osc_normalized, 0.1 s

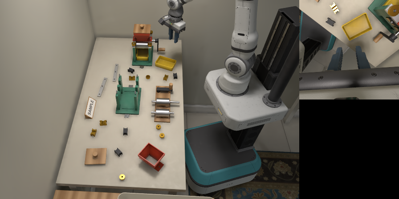R 278 -314 207, 0 1 -100, 45 -89 -1, 28. Base. Camera 715 795 1142, -17 -61 -77, -96 27 -1

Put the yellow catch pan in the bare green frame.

[-0.031, 0.007, -0.164, -0.007, -0.001, 0.121, 0.56, 0.000, 0.000, 0.000]
